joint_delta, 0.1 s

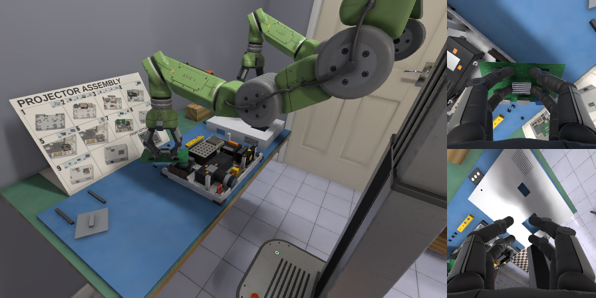R joints 9 -24 80 53 126 141 -113, 469 -260 214, 0 0 -100, -66 -76 0, 23, tips 18 -20 147, 18 20 146, -18 20 146, -18 -19 146. L joints -1 -1 44 55 39 -125 -97, 517 213 103, -4 8 -100, 77 63 2, 25, tips 18 20 146, 18 -20 147, -18 -23 148, -18 23 148. Torso joints 809. Base. Camera 55 627 506, 43 -73 -53, -84 -54 6

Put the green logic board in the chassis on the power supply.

R500502488506507490507501t500500500i500500500m500500500r500500500 L450438529533549458784499t500500500i500500500m500508497r500491497 T505 B500500500
